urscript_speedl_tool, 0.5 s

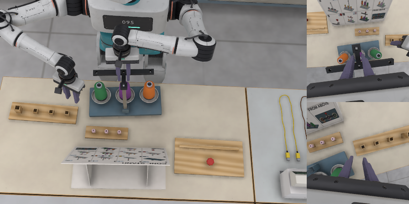R -310 1547 724, -4 100 -8, -89 0 46, 36. L -73 1391 751, 1 99 -14, -100 0 -5, 26. Base. Camera 1677, 3 91 42, 100 -4 0

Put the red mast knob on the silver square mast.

speedl(in_tool([0.000, 0.000, 0.000, 0.00, 0.00, 0.00]), a=5) # right
rq_move(184) # right
speedl(in_tool([0.006, -0.001, -0.029, 0.00, 0.00, 0.00]), a=5) # left
rq_move(187) # left
set_base([0.000, 0.000, 0.000])
